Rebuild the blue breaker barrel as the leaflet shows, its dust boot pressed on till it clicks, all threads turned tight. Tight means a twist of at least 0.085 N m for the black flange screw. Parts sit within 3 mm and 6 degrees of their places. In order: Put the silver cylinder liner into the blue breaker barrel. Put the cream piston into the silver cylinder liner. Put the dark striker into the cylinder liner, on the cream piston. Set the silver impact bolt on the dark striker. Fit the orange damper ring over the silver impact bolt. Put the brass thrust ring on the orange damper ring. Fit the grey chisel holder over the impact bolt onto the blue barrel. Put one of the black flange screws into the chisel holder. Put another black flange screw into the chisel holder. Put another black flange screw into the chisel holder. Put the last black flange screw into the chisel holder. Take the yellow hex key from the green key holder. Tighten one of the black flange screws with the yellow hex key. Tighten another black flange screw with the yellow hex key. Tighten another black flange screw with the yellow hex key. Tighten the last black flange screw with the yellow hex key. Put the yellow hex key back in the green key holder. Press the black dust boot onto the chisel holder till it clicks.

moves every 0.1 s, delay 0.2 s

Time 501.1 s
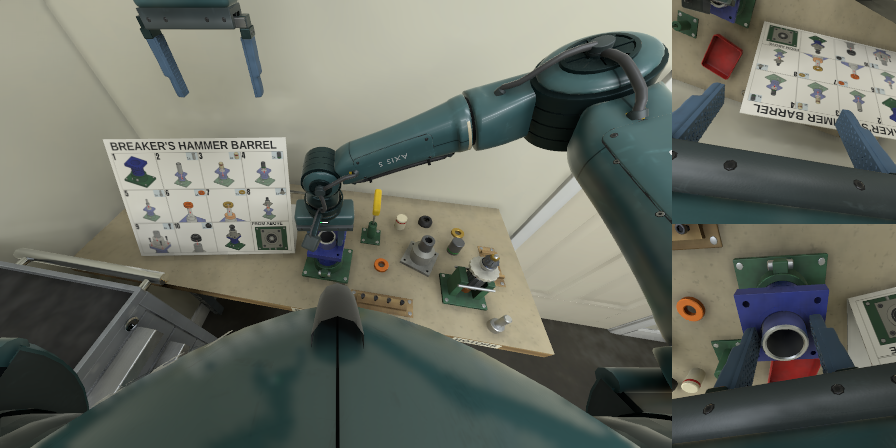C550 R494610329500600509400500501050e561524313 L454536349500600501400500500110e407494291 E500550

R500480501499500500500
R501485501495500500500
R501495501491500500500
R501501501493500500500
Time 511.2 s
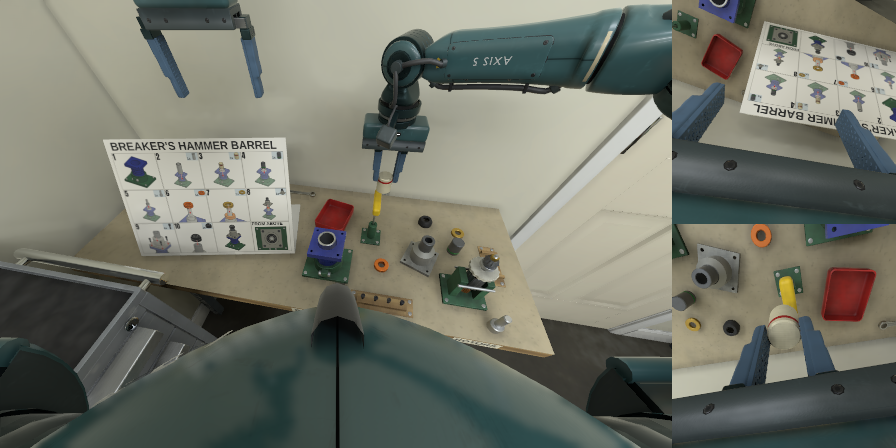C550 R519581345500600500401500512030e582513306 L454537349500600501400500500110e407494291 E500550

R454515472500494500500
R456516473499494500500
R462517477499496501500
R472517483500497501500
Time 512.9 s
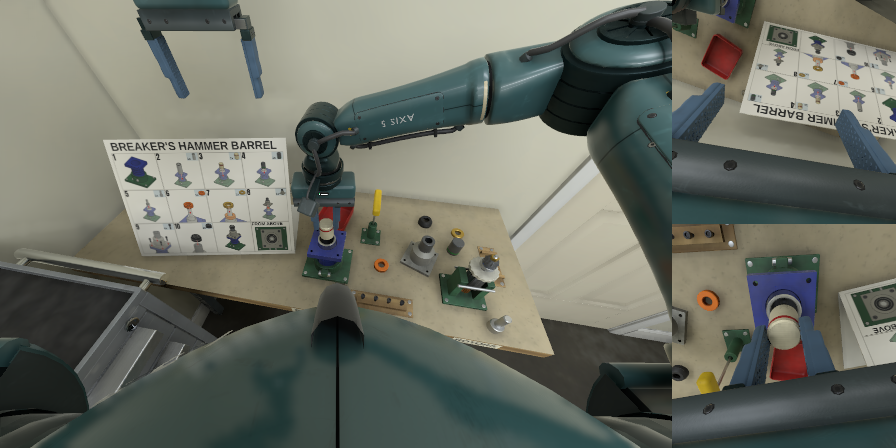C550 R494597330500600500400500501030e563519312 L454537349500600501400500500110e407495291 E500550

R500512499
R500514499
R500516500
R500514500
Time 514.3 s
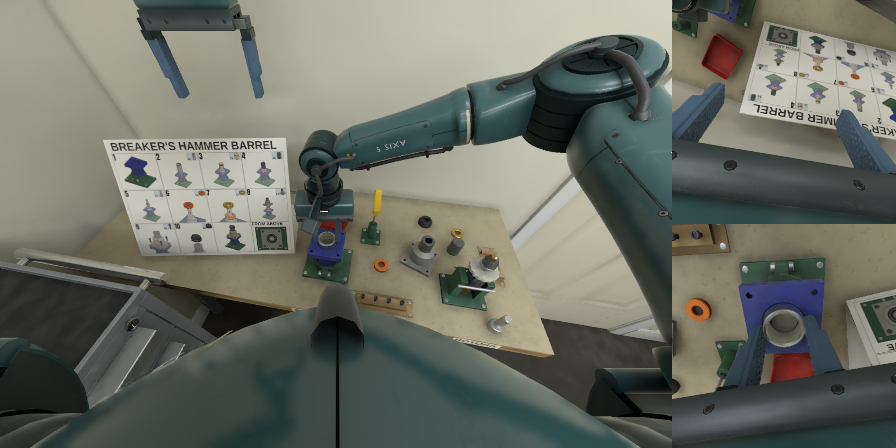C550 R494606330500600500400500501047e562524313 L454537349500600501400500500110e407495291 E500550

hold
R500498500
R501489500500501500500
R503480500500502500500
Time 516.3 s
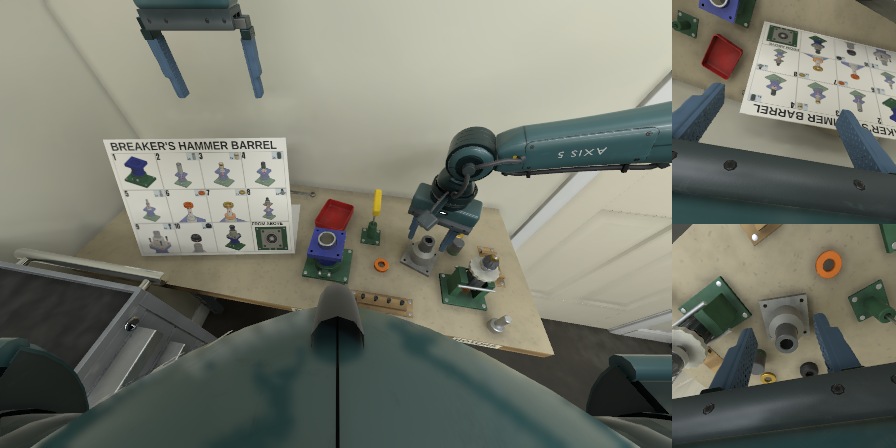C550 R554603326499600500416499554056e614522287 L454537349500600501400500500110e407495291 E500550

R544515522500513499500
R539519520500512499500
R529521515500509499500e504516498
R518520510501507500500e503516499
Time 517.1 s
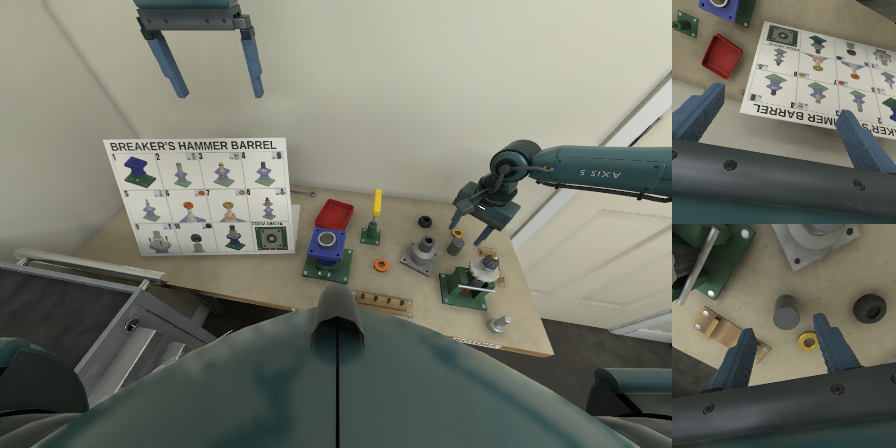C550 R581617339500600500435500576056e619532283 L454537349500600501400500500110e407495291 E500550

R500505500
R500502500
R499501500
hold
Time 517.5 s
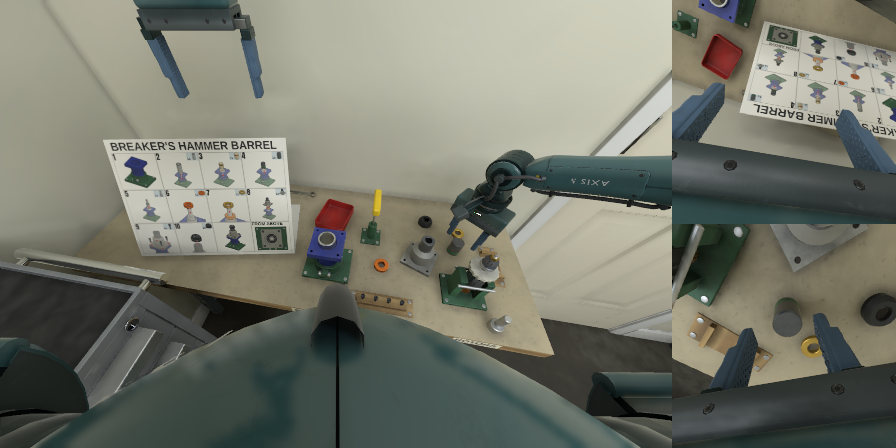C550 R581620339500600500437500578056e619533283 L454537349500600501400500500110e407495291 E500550

hold
hold
R501505502
R501510504
R500513503
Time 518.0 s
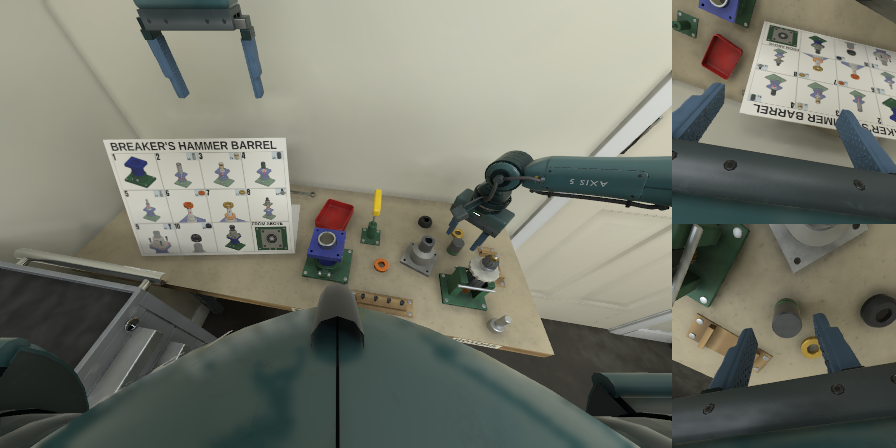C550 R581621339500600500437500577056e618534284 L454537349500600501400500500110e407495291 E500550

R500513501
R501509500
hold
hold
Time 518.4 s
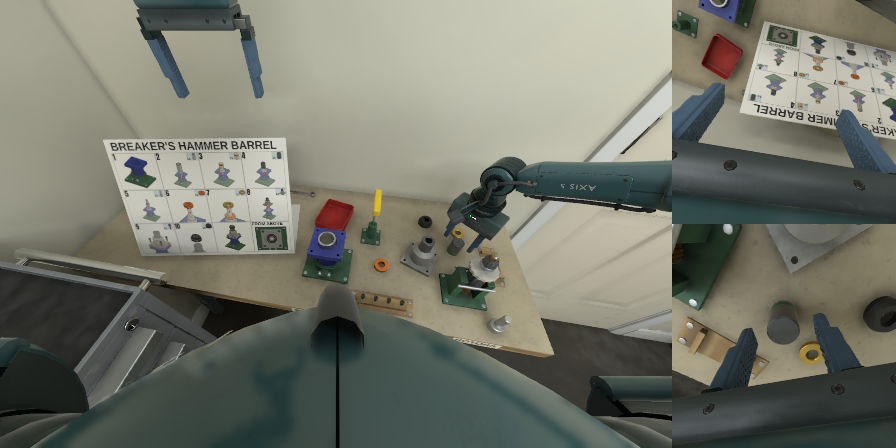C550 R581626340500600500437500578056e617536285 L454537349500600501400500500110e407495291 E500550

hold
R500500500500499500460
R500500500500499500460
R500500500500500500460
R500500500500500500460
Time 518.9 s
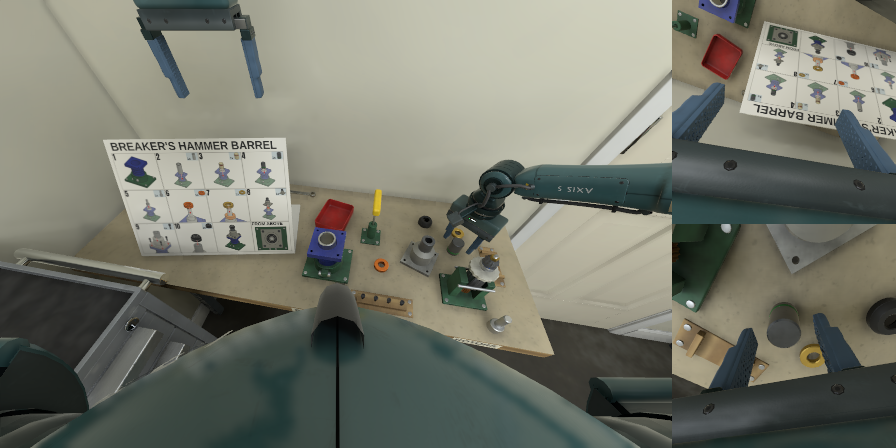C550 R581626340500600500436500577049e617536285 L454537349500600501400500500110e407495291 E500550

R500500500500500500465
hold
R500491500500499500500
R500474500500497500500
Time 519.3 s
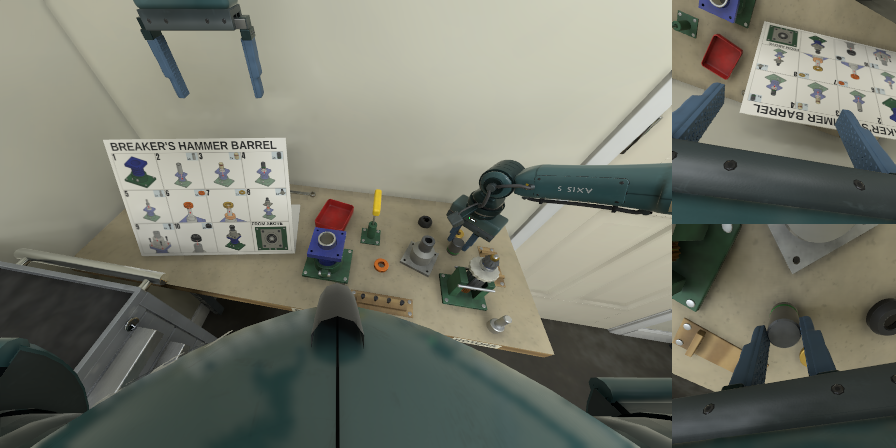C550 R581626340500600500436500577031e617536285 L454537349500600501400500500110e407495291 E500550

R498458501500494500500
R495449500500492500500e504479492
R490450499500492500500
R484455499500492499500
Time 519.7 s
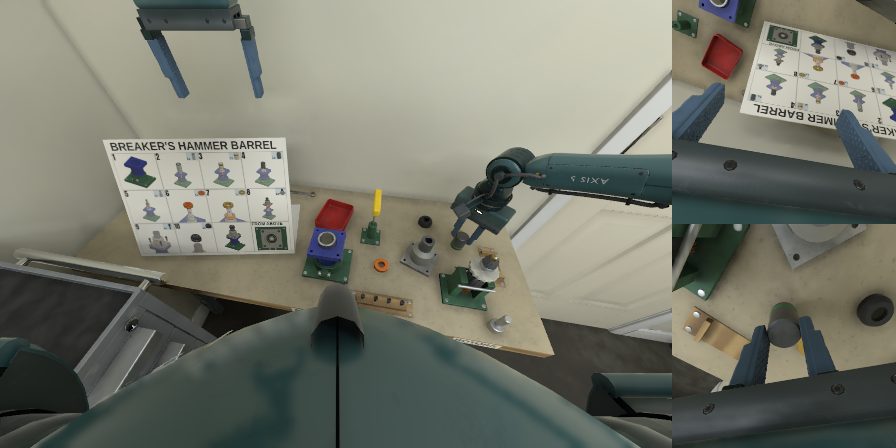C550 R580614340500600500432500573031e619530282 L454537349500600501400500500110e407495291 E500550

R478463498500492500500
R471468497500493500500
R464474496500493500500
R456480495500492500500e482487518
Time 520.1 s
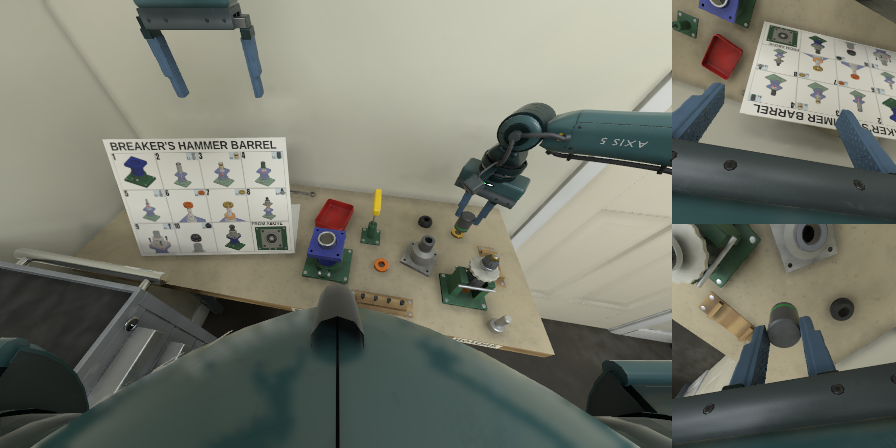C550 R573597339500600500423500564031e618524283 L454536349500600501400500500110e407494291 E500550

R450485494500491500500e477487522
R445489494500490500500e472488525
R442492493500490501500e468490526
R442493493500490501500e465490525
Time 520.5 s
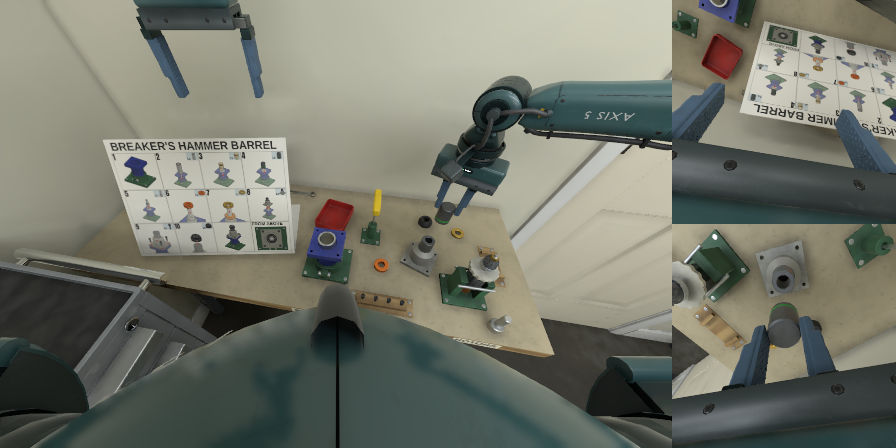C550 R551589337501600500415501553031e608519292 L454537349500600501400500500110e407495291 E500550

R442492493500490500500
R442492493500490500500
R442493493500490501500
R441494493500490501500
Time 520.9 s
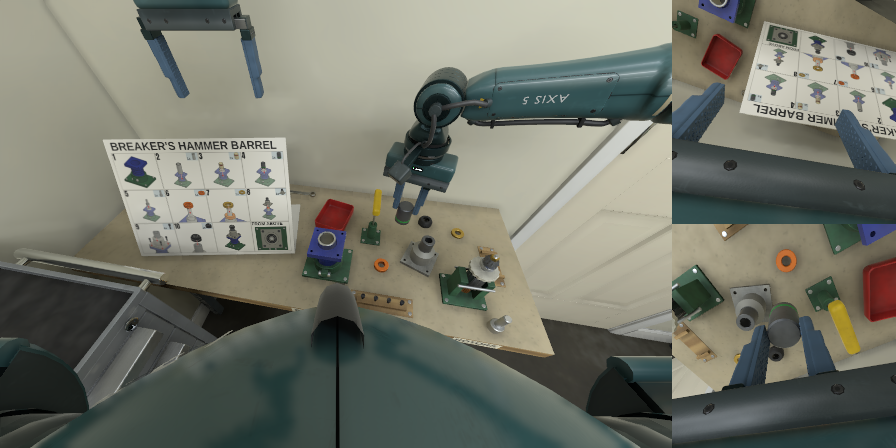C550 R530586334501600500409501541031e592515302 L454537349500600501400500500110e407495291 E500550

R444497493500490500500
R448501493500491500500e455499513
R458507495500492501500e463502509
R471512496500494501500
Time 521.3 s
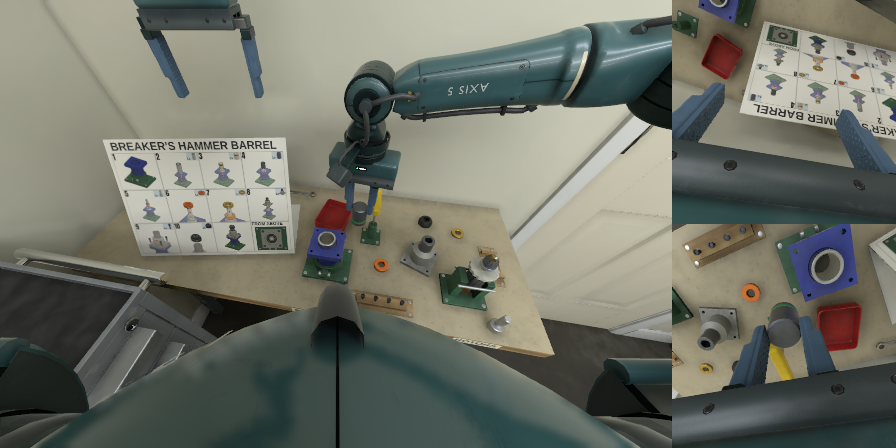C550 R503585331501600500404501526031e573515309 L454537349500600501400500500110e407495291 E500550

R483516498500496500500
R491516499501497500500
R497515500500497500500
R499511499
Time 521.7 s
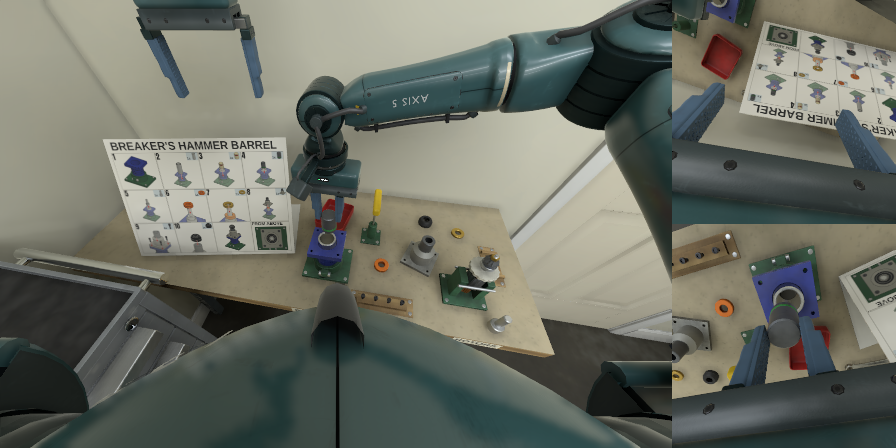C550 R495590330500600500402500520031e564518311 L454537349500600501400500500110e407495291 E500550

R500507500
R500503500
hold
hold
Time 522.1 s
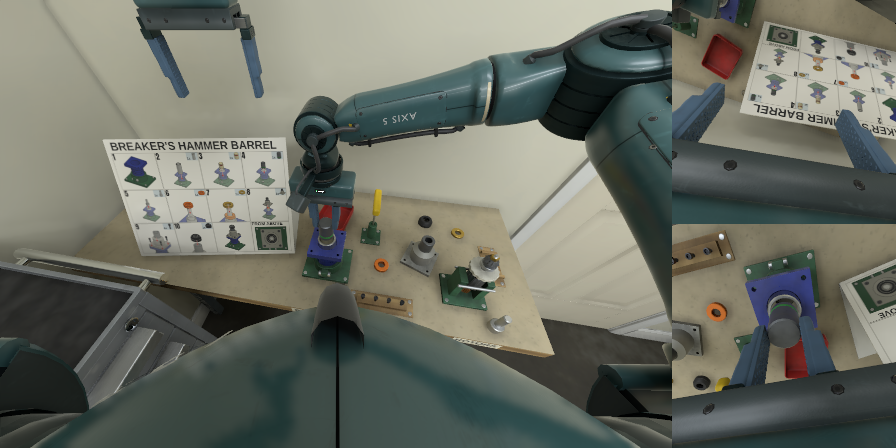C550 R494595329500600499402500518031e564521312 L454537349500600501400500500110e407495291 E500550

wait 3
R501499499
hold
R500499500
hold
hold
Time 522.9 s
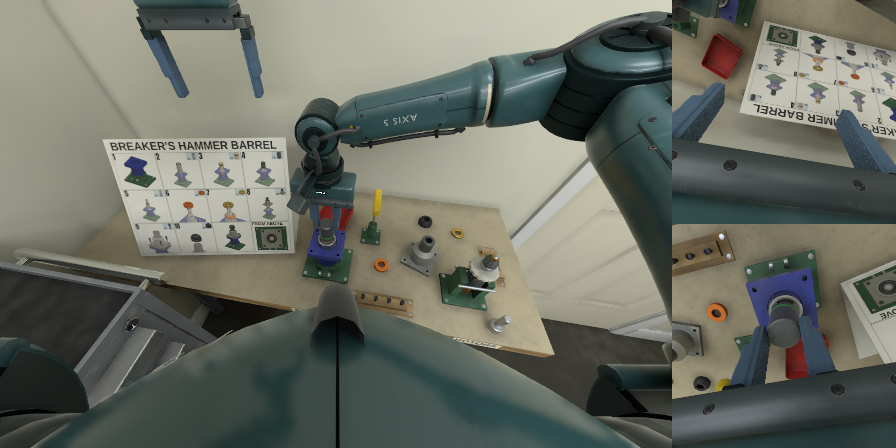C550 R494595329500600500402500518031e564521312 L454537349500600501400500500110e407495291 E500550

R500504500
R500508501
R500510501
R500511500
R500516499
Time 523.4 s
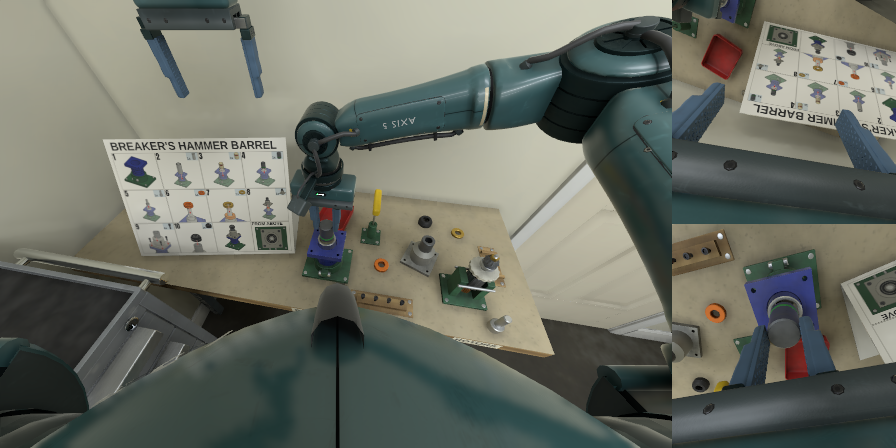C550 R494597330500600500402500518031e564522312 L454537349500600501400500500110e407495291 E500550

R500520500
R500517500
R500511500
R500504499
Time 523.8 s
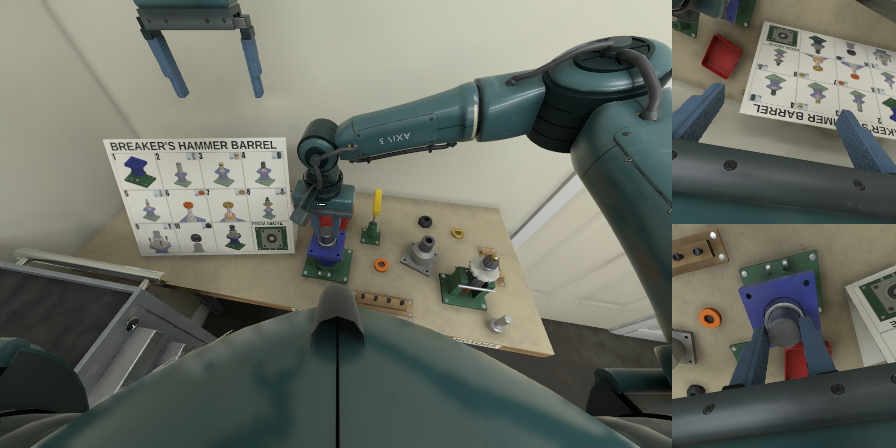C550 R494604330500600500402500518031e563526313 L454537349500600501400500500110e407495291 E500550

R500501499
hold
hold
R500500500500500500510
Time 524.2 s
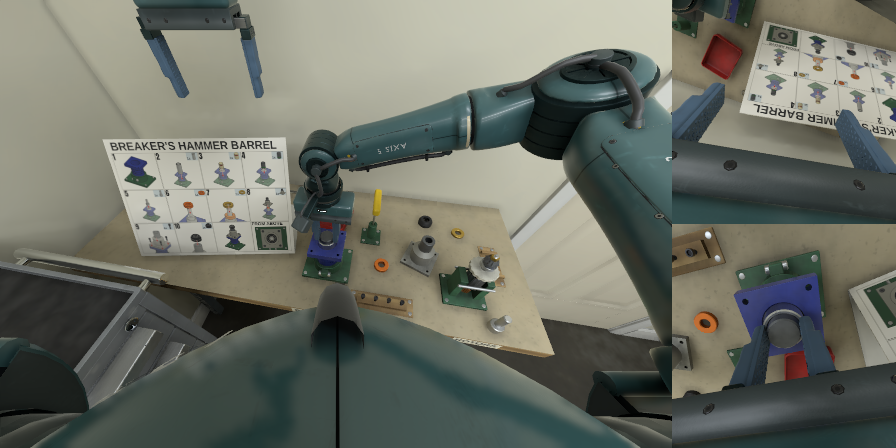C550 R494606330500600500402500518031e563527313 L454537349500600501400500500110e407495291 E500550

R500500500500500500509
hold
hold
R501495500
R502487499500501500500
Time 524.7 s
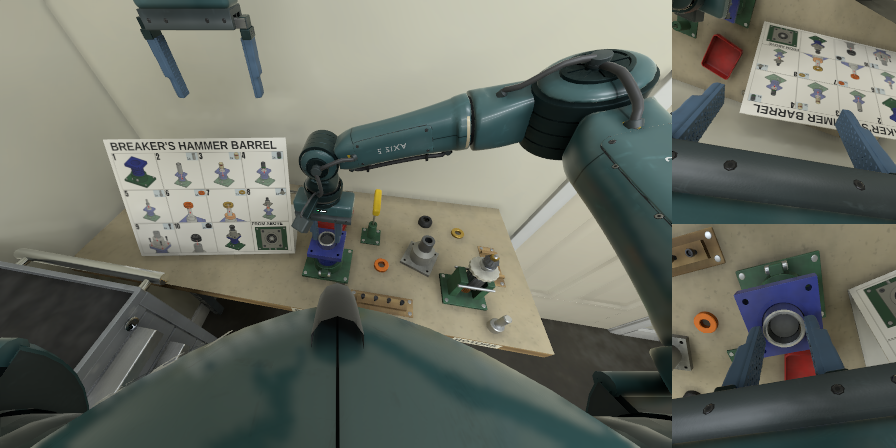C550 R494606330500600500402500518040e563527313 L454537349500600501400500500110e407495291 E500550

R506481497499504500500
R514482493497508501500
R526485488496512501500
R537486482495515502500e540487489
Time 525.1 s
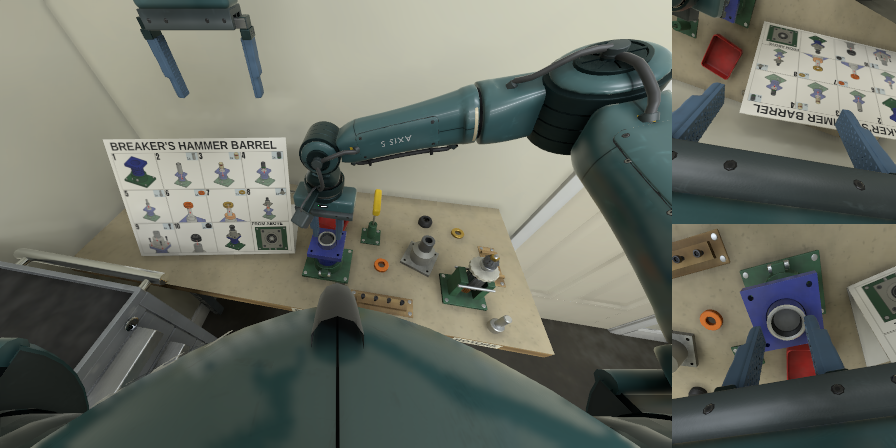C550 R496601329500600499402500522040e567524312 L454537349500600501400500500110e407495291 E500550

R543487479495517502500
R545489478494518502500
R545491478494518503500
R546491479494518503500
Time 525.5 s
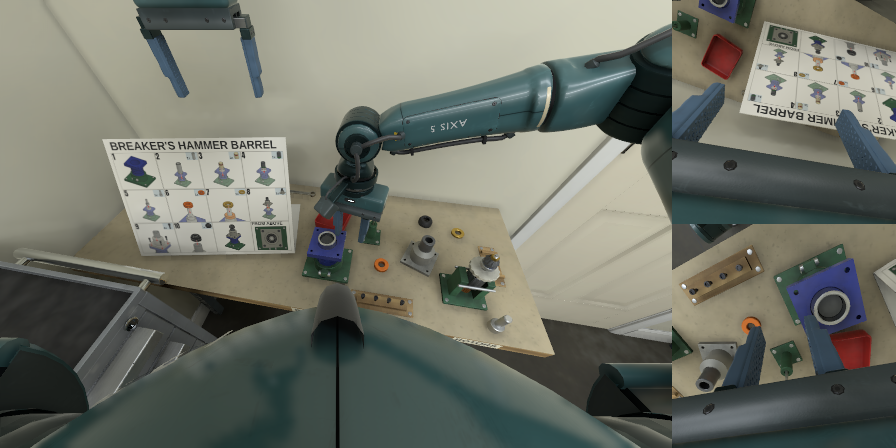C550 R511595321496600493410500543040e586519306 L454536349500600501400500500110e407494291 E500550

R546492479495518503500
R545492479495518504500e550500461
R544492478495518504500
R545491479495519504500
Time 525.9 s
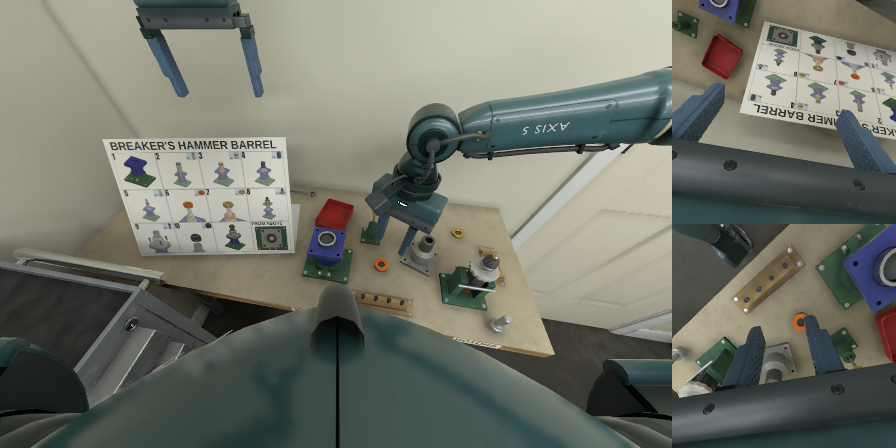C550 R531591312488599487424499565040e608519292 L454536349500600501400500500110e407494291 E500550

R545491479496518504500
R545491480496518504500
R545492480496518504500
R545492480497518505500
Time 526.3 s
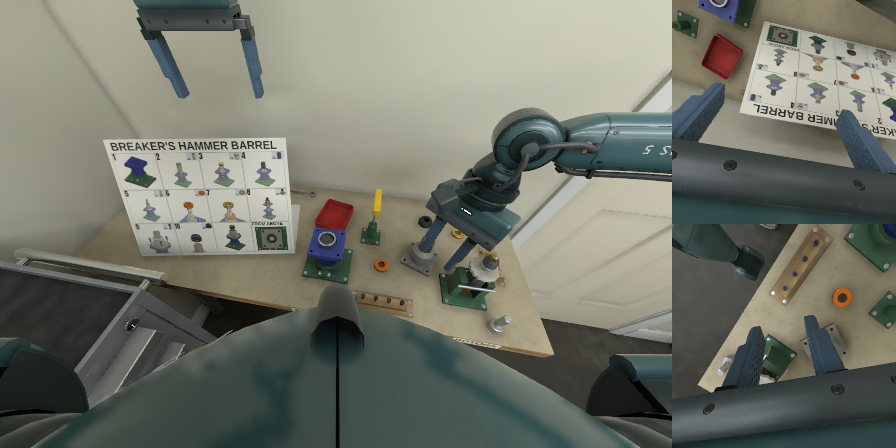C550 R551587303477596486447499584040e626525269 L454537349500600501400500500110e407495291 E500550

R543493481498517505500
R540496483498516504500
R536502485498514504500
R533508487498513504500
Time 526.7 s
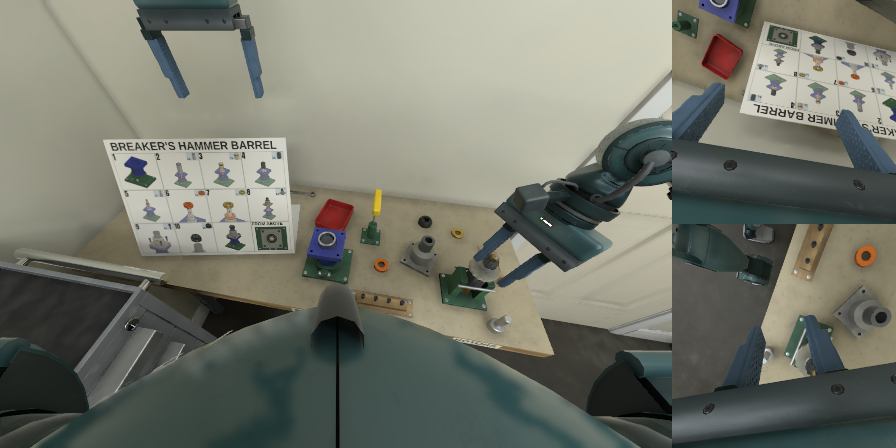C550 R567585295467594489467499594040e634537242 L454537349500600501400500500110e407495291 E500550

R529514489498512503500e496524460
R523519491499511503500e494520467
R516524494500511503500
R513530495500512503500
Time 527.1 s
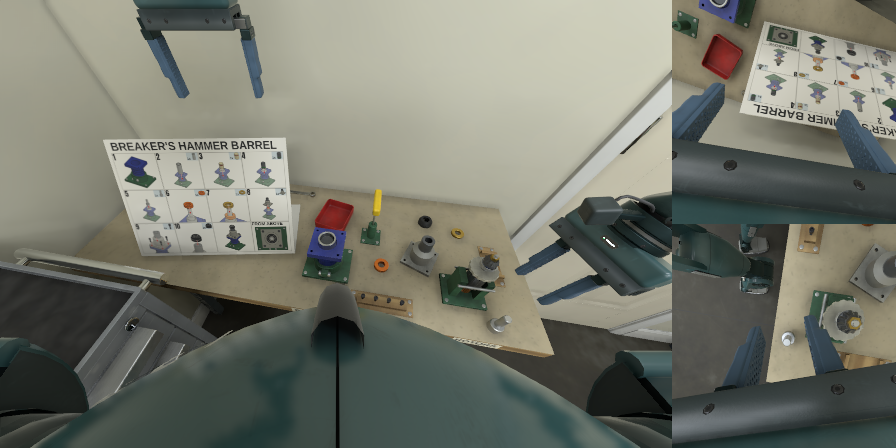C550 R580589290460591494485500599040e633547224 L454537349500600501400500500110e407495291 E500550

R509536497500514504500
R505541499500515505500
R502540500500514504500
R500532500501511503500e499494496
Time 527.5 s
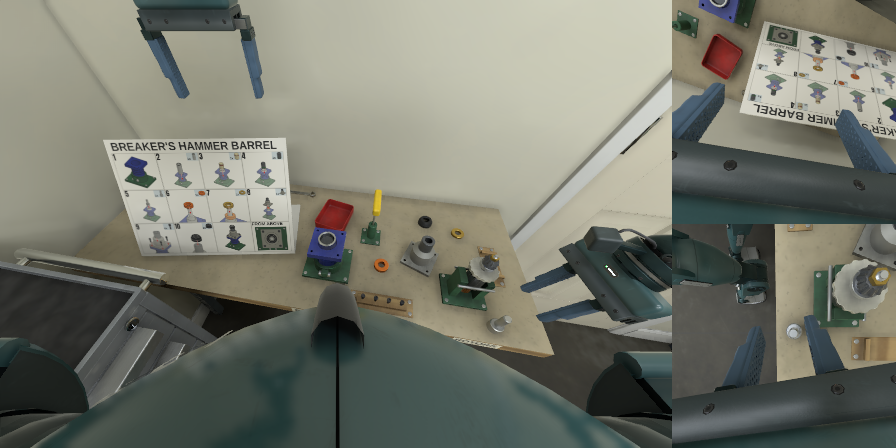C550 R585605289453588503507500600040e630549215 L454537349500600501400500500110e407495291 E500550

R499522500501507502500e501492499
R500513500e502492503
R500507501e502494506
R500503501500500500500e502494504
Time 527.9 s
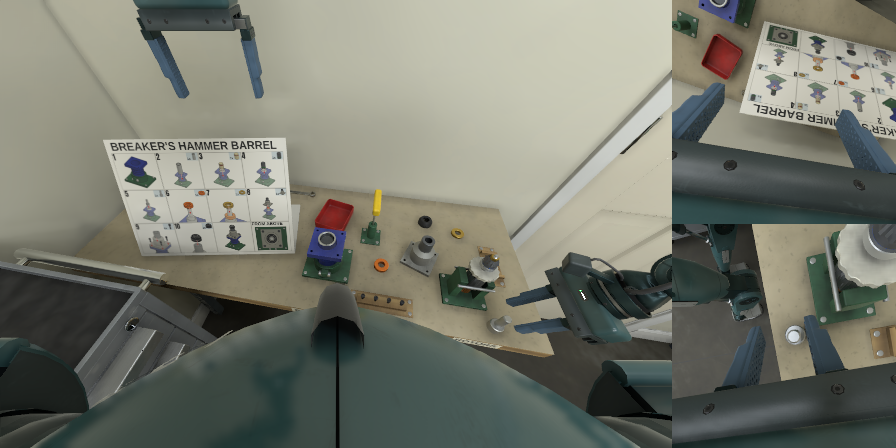C550 R585615289451587509518500598040e631546214 L454537349500600501400500500110e407495291 E500550

R500502500e501496503
hold
hold
hold
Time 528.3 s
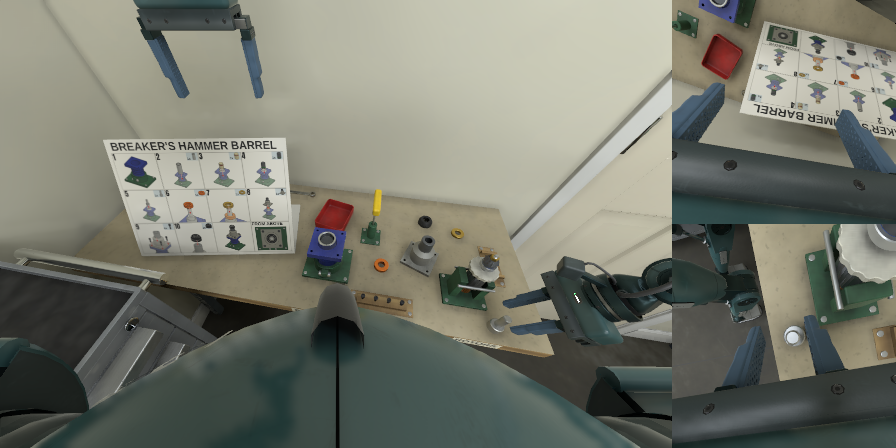C550 R585616289451587509518500598040e631545215 L454537349500600501400500500110e407495291 E500550

R502504502
R504510504e503495510
R503514503e504492512
R501516501e504491513
R500514500e503493511
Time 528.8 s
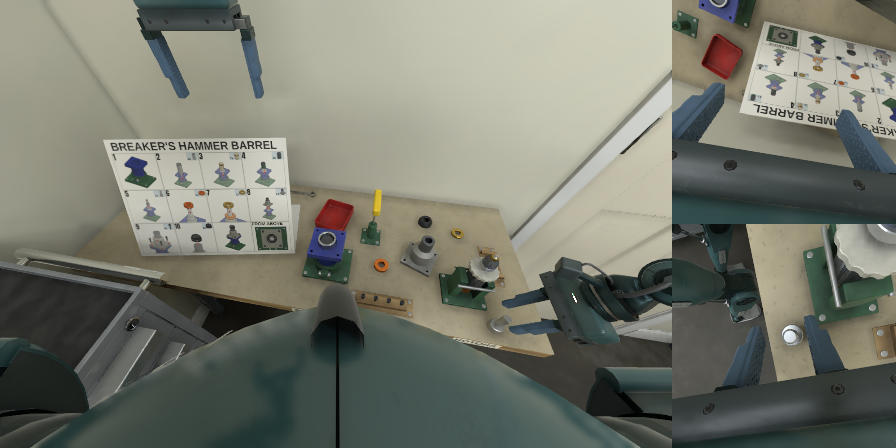C550 R586619290451587509518500598040e632543219 L454537349500600501400500500110e407495291 E500550

R500512500e502496509
Re501498505
hold
R500500500
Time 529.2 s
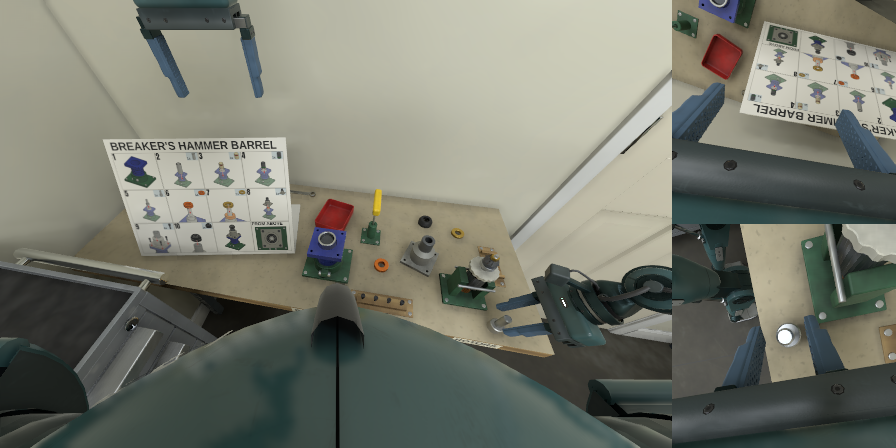C550 R586624290451587509518500598040e633541222 L454537349500600501400500500110e407495291 E500550

hold
R500500500500500500460
hold
R500500500
hold
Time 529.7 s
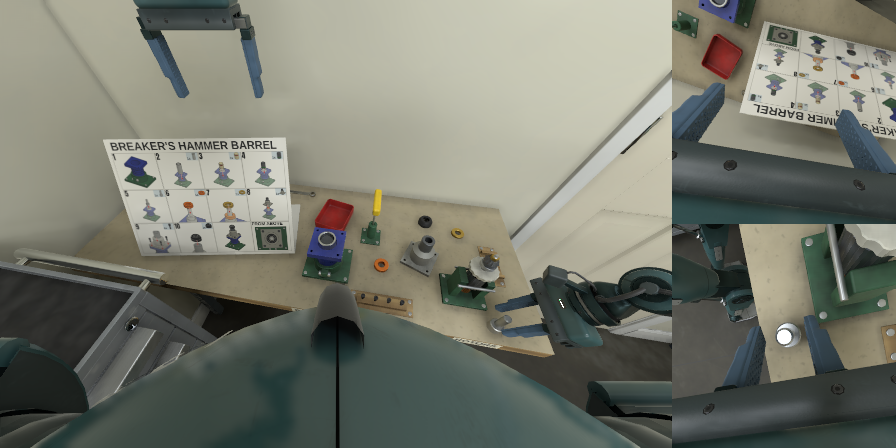C550 R586624290451587509518500598027e633541222 L454537349500600501400500500110e407495291 E500550

hold
hold
R500497499
R500483499500497500500
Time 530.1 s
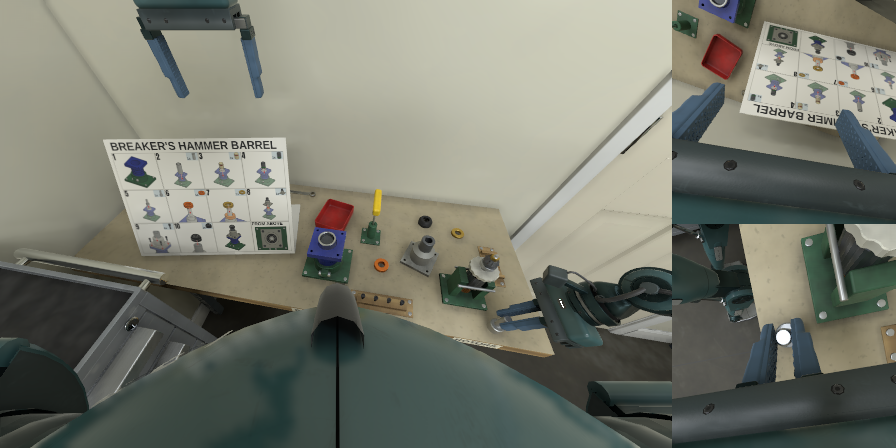C550 R586624290451587509518500598015e633541222 L454537349500600501400500500110e407495291 E500550

R500466500500494500500
R500452501500491500500
R499446500500489501500
R497447501500488501500e499505499
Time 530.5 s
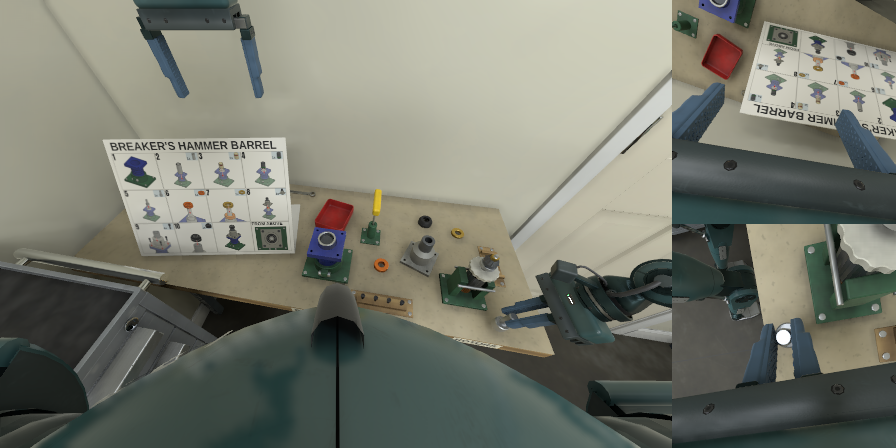C550 R586615290451587507513500599015e632541218 L454537349500600501400500500110e407495291 E500550

R493452502500489500500
R487459505500490500500
R482466508499491500500
R476472511499492501500
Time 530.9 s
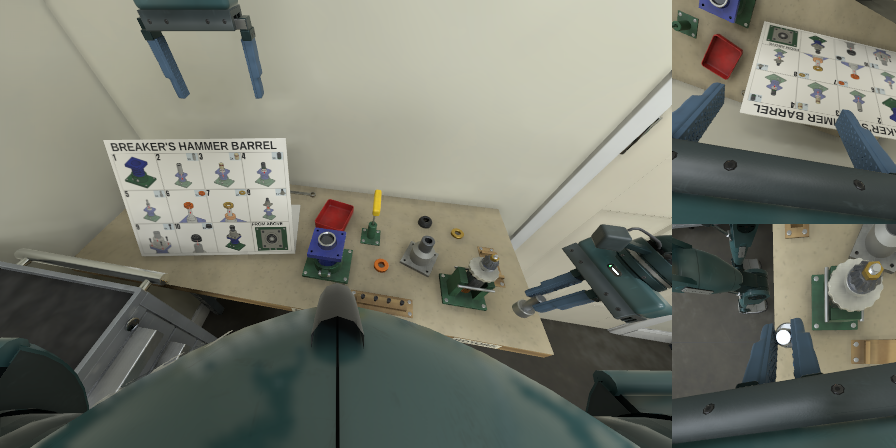C550 R584594290450587499496499600015e633542220 L454537349500600501400500500110e407495291 E500550

R470478513500492501500
R464485515501491500500
R459491518501490500500
R453497521500488501500
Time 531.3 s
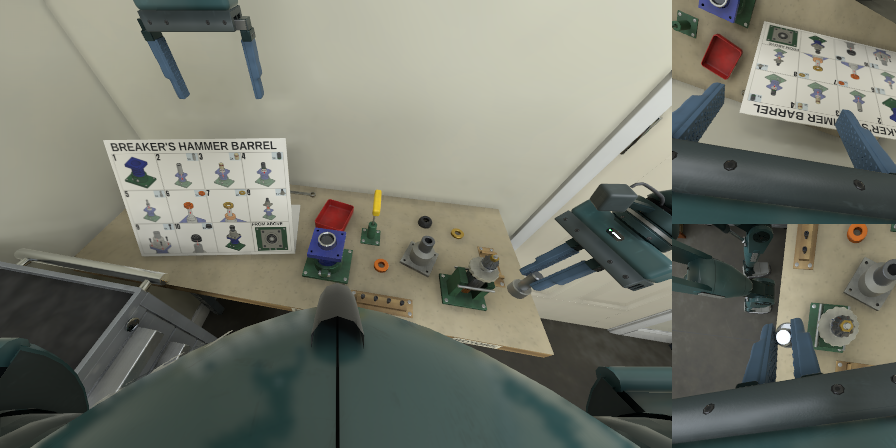C550 R571583295451587491482500598015e635539235 L454537349500600501400500500110e407495291 E500550

R450501522500488501500
R448502522500488500500
R448502522501488500500e476489565
R448502522501488501500e468488563
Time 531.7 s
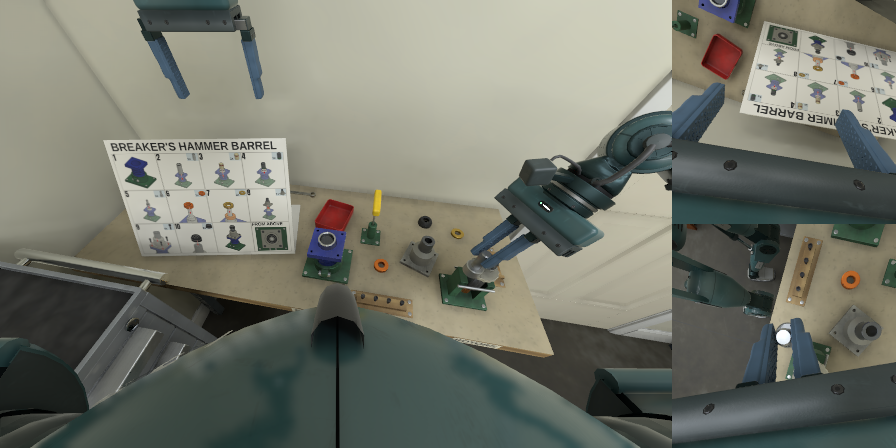C550 R554582303453587483467500594015e630534262 L454537349500600501400500500110e407495291 E500550

R448502523500488501500
R448502523500487500500
R448502523501487500500
R448502523501488500500
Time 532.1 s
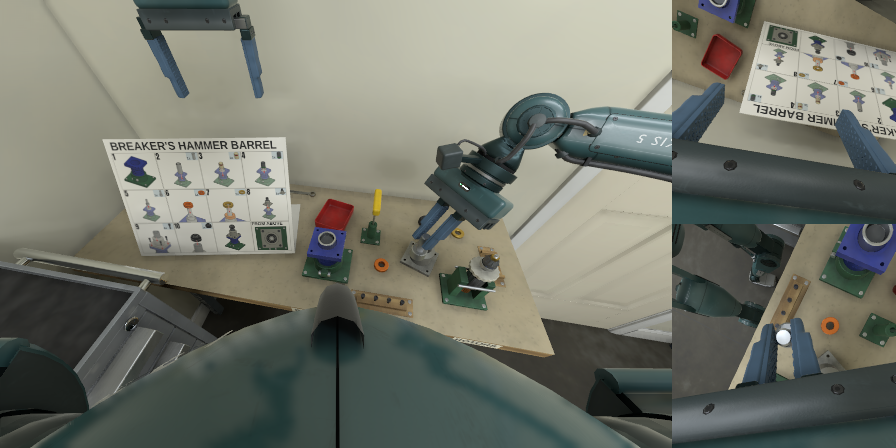C550 R532582312456586475450500587015e615530287 L454536349500600501400500500110e407494291 E500550

R448503524501488500500
R449505524500488501500e443502536
R451507523500488501500
R460509519501490500500
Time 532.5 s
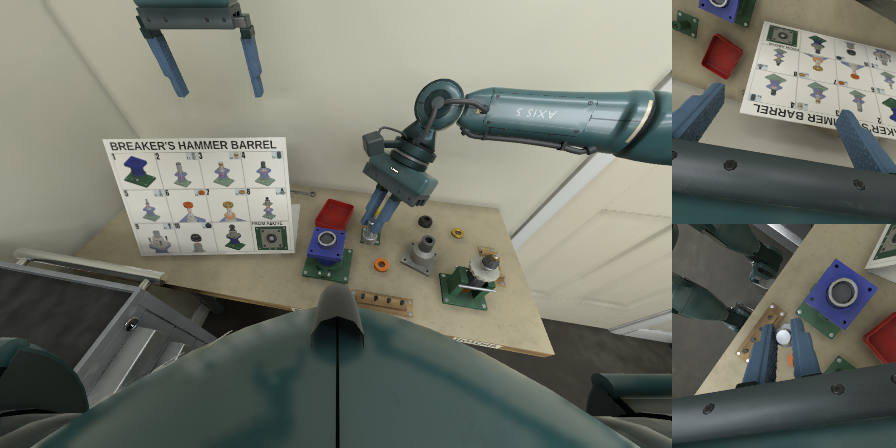C550 R507584323463586466433500575015e592530305 L454536349500600501400500500110e407494291 E500550

R471511513501492500500
R485512508501495500500
R495512504
R500510502500499500500
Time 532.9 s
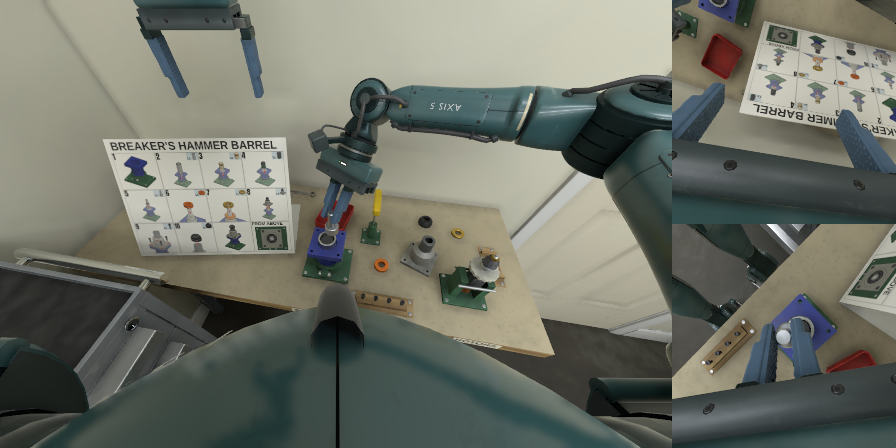C550 R494588328467587462425500566015e576534312 L454537349500600501400500500110e407494291 E500550

R500507501
R500505500
hold
hold
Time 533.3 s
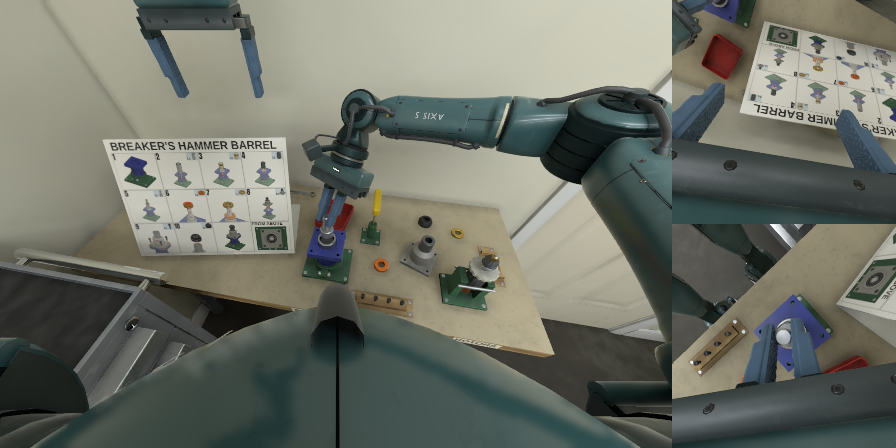C550 R493592329467587462424500565015e575536312 L454537349500600501400500500110e407494291 E500550

hold
R500504500
R500508500
R500509500
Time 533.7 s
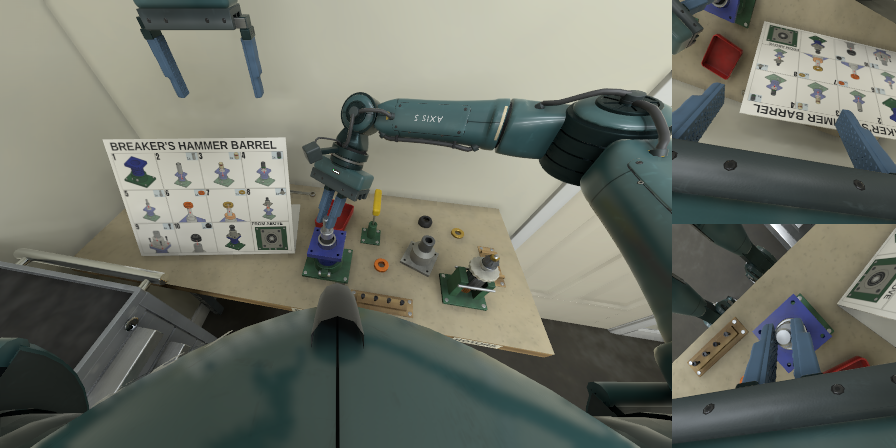C550 R494593329467587462424500565015e575536312 L454537349500600501400500500110e407495291 E500550

R500508501
R500508500
R500507500
R500504500
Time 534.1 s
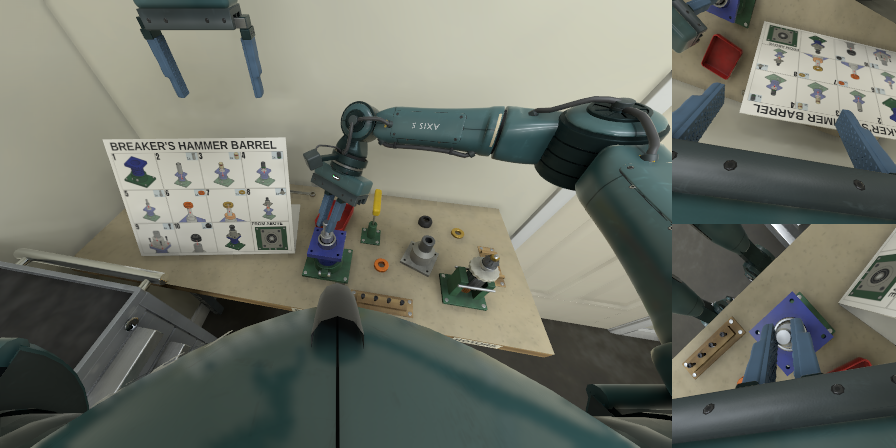C550 R493597329467587462424500565015e575538312 L454537349500600501400500500110e407495291 E500550

hold
R500500500
hold
R500500500500500500540
R500500500500500500540
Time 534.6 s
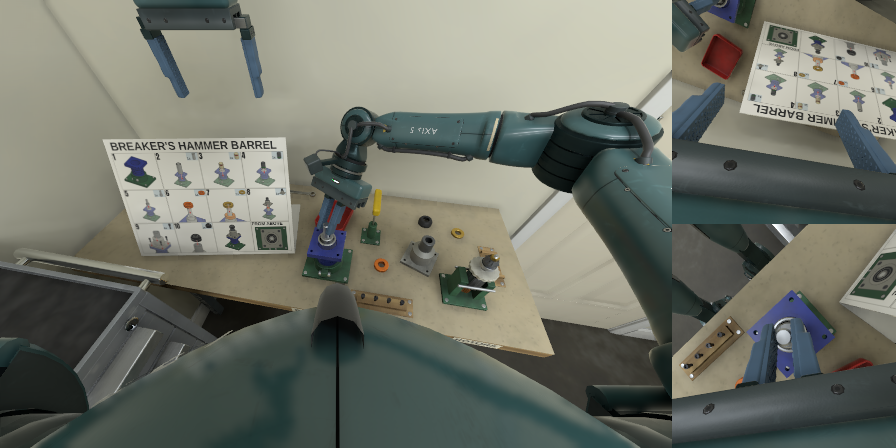C550 R493598329467587462424500565015e575539312 L454537349500600501400500500110e407495291 E500550

R500500500500500500540
R500500500500500500536
hold
hold
